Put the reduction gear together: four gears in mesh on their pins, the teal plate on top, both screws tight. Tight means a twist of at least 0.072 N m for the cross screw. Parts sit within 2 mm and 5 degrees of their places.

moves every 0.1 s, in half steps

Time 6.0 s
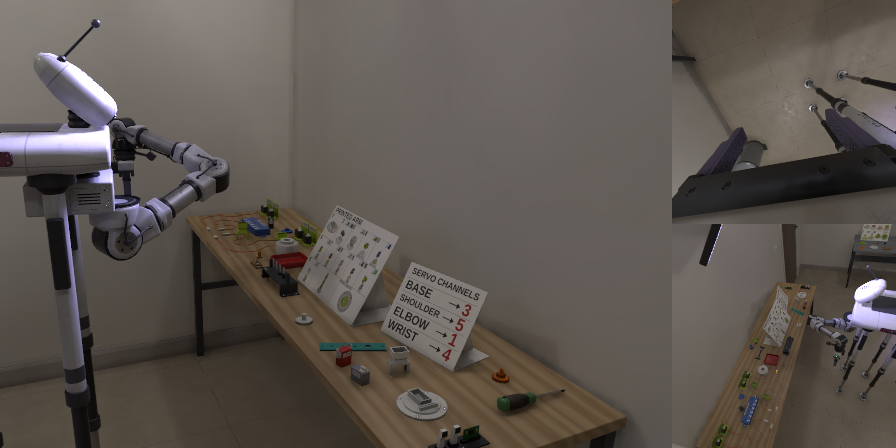C514 R328601717500600500535500406110e407573687

hold
R500496500
R500484500e500484500
R500468500e500468500
R500456500e500458500
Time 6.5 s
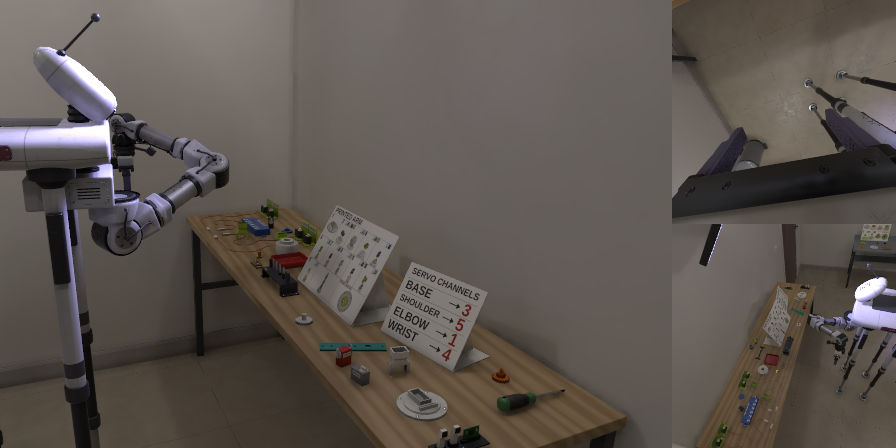C514 R328597717500600500535500406110e407570687

R500448500e498452498
R500452500e498454500
R500458500e500458500
R500462500e500460500
R500460500e500460500
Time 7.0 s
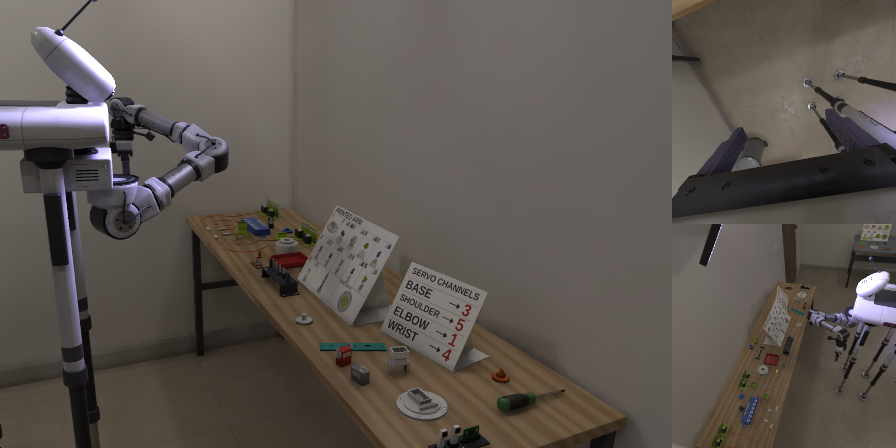C514 R328585717500600500535500406110e407558687

R500460500e500460500
R500460500e500460500
R500464500e502462500
R500476500e504470502
hold
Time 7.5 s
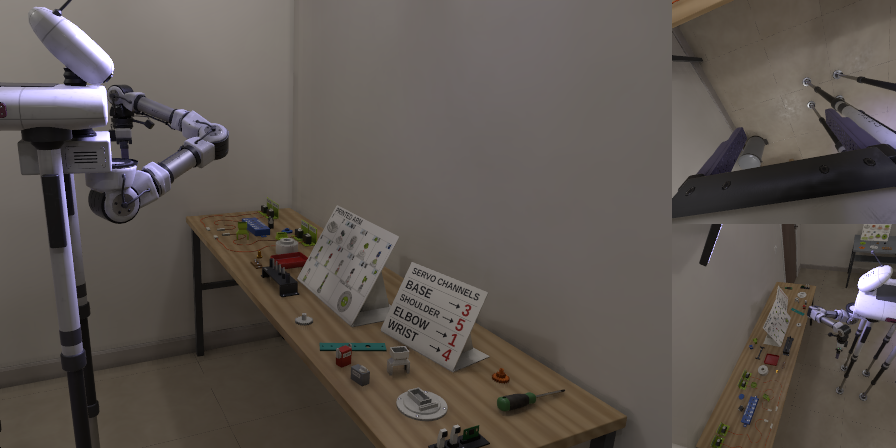C514 R328575717500600500535500406110e407548687

hold
hold
R500496500
hold
hold
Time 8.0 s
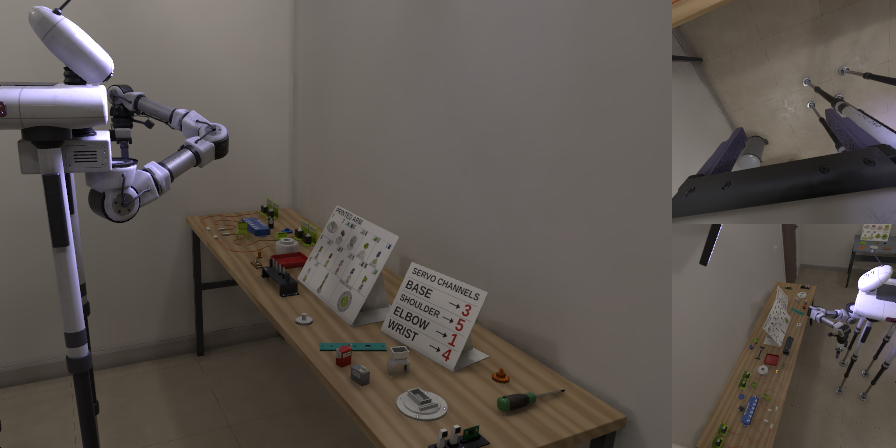C514 R328575717500600500535500406110e407547687

B501498500
B504494501
B507489501
B509485502
B511481502
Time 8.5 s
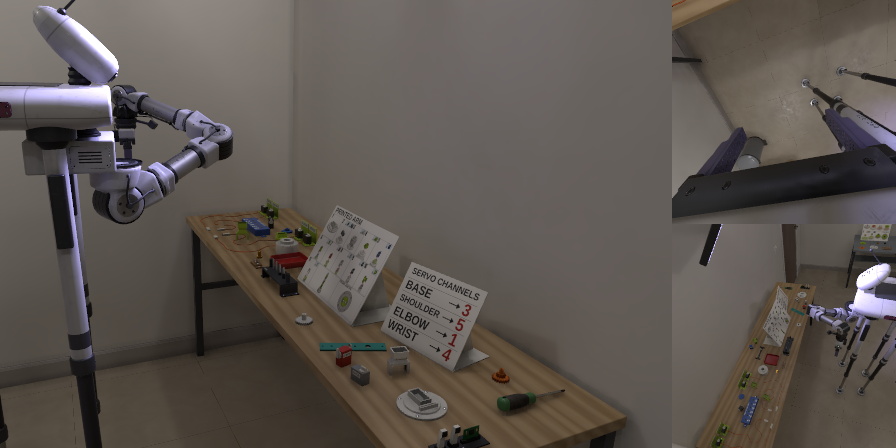C514 R332575713500600500536500407110e411547684

B513477503
B515474503
B517471504
B519468504
B520465504
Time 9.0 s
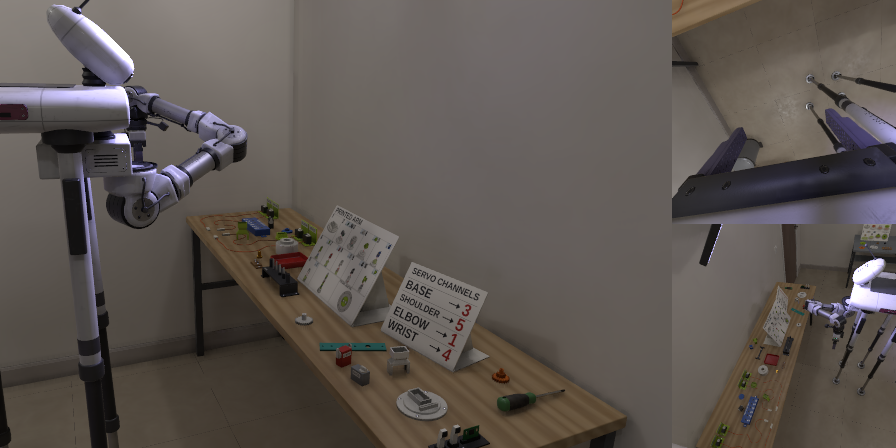C514 R345575702500600500537500407110e423547675

B522463504
B523461505
B524459505
B525458505
B525457505
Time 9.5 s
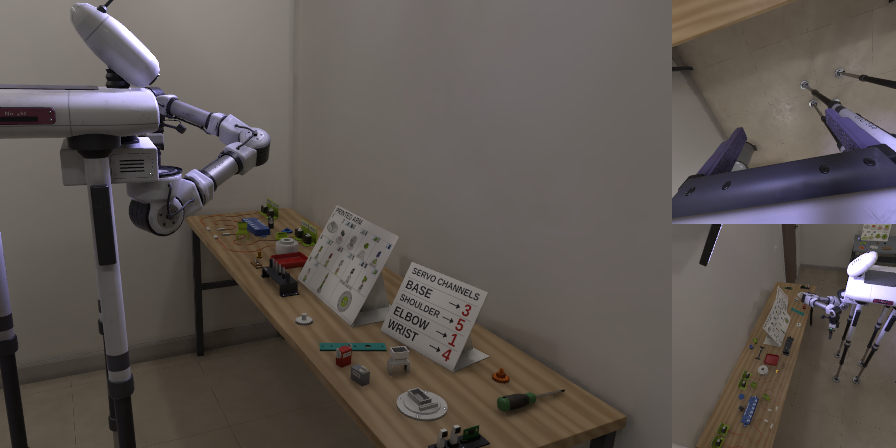C514 R363575687500600500539500408110e441547662

B525456506
B526456506
B526457505
B525458505
B524459505
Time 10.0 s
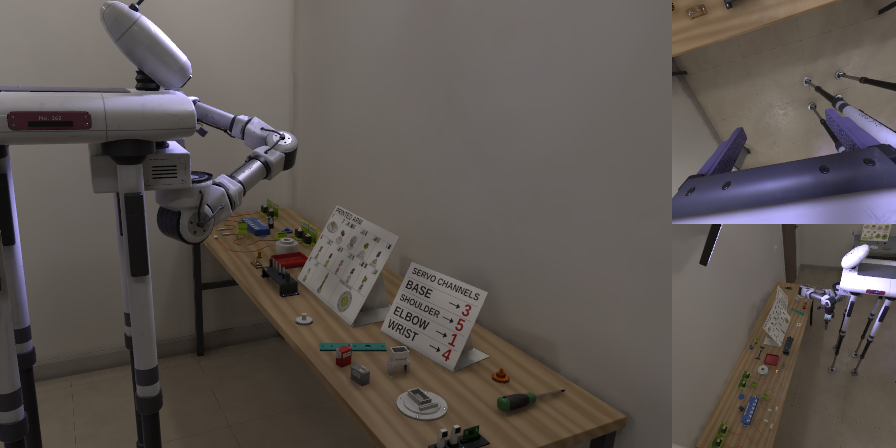C514 R383575672500600500541500409110e462547647

B523461505
B522462504
B521465504
B519467504
B517470504
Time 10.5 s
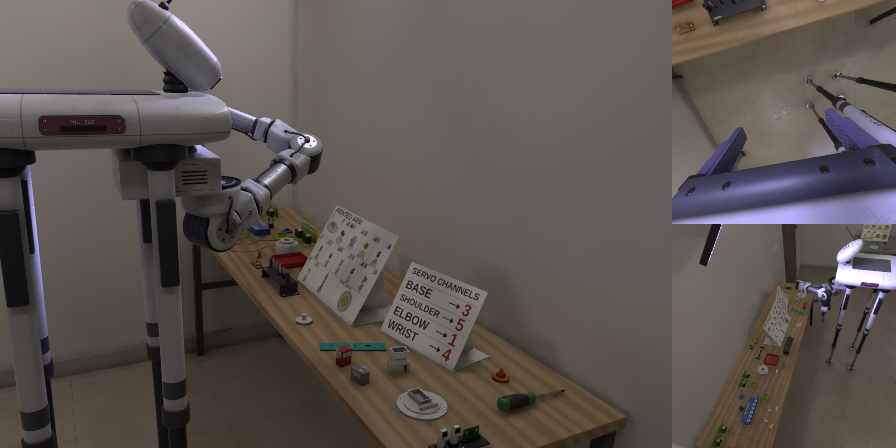C514 R399575659500600500542500409110e479547636

B515474503
B514477503
B512481502
B509485502
B506489501
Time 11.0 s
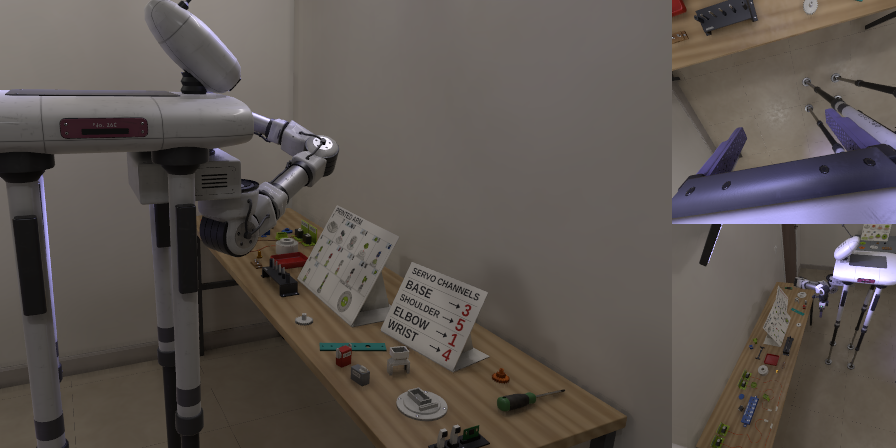C514 R409575652500600500543500410110e490547629

B504493501
B502497500
hold
hold
hold
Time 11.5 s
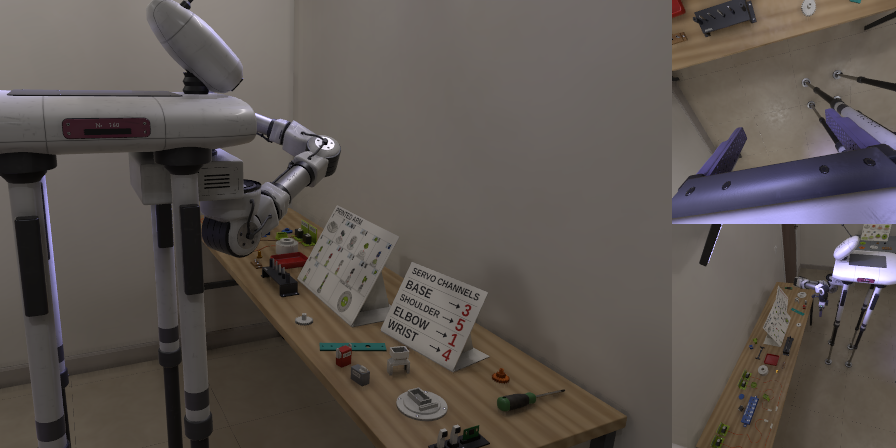C514 R410575651500600500543500410110e491547628

hold
R516508496500502500460
R533516492500502500460
R553526488500504500460e555496455
R568536482500506500500e567496440
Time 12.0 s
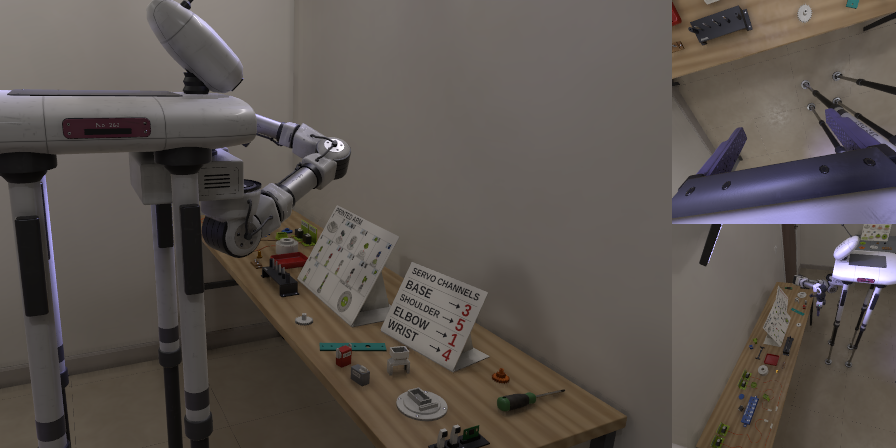C514 R419579649500600500541500409110e498548623

R582542478500506500500
R590544477500506500500e576526429
R592546477498506500500e572514415
R590546477498506500500e566516412
R590546477500508500460e557508403
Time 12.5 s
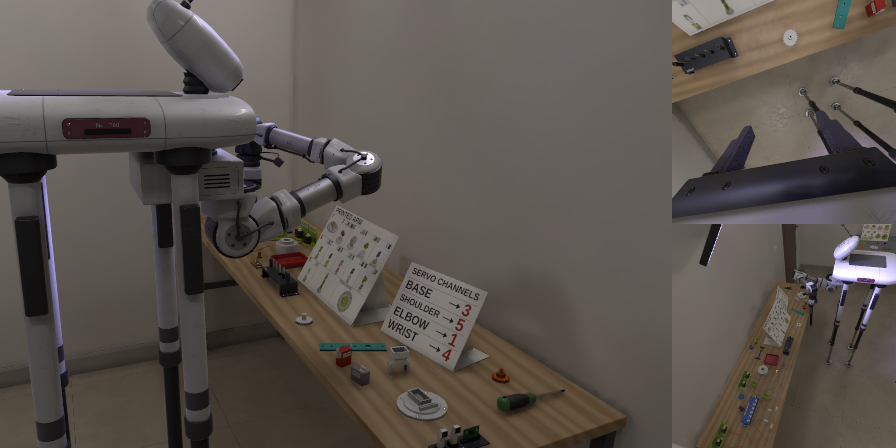C514 R443592643499600500535500406079e518553602

R592546477500508498460e551514403
R592546477500506498460e548534410
R590546477500506500460e540538411
R590546477500506500472e528514400
R592546477500508498500e522514401
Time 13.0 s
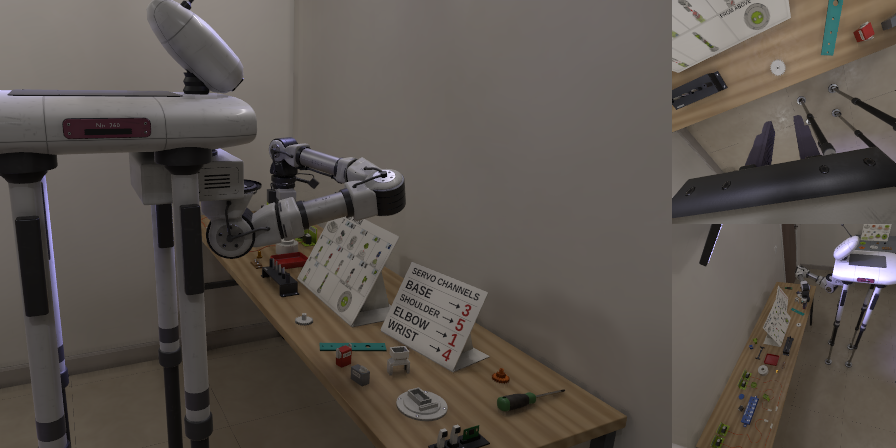C514 R468605636500600500529500404028e530559575

R592546477500508498500e518530411
R590546477500506500500e512540418
R590546477500506500500
R590544477500508500500
R592542475500508498500
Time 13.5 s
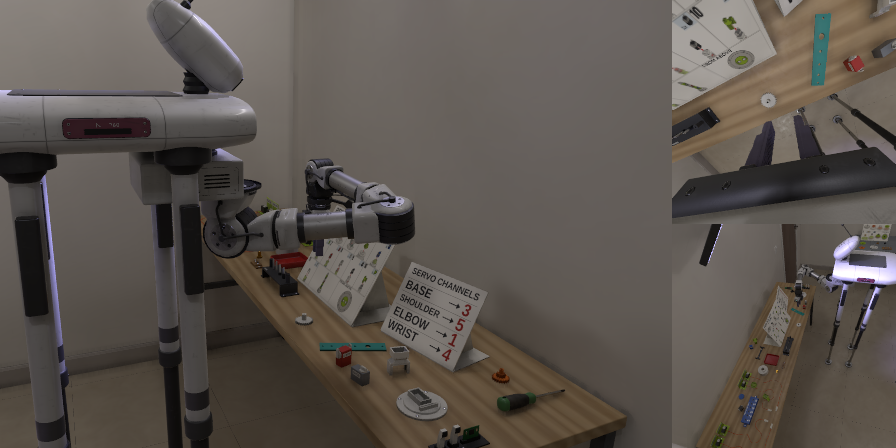C514 R493617630499600500522500403028e533569552

R591538473500506498500
R591532471500506498500
R591526469500508500500
R591520465500508500500
R590514461500506498500
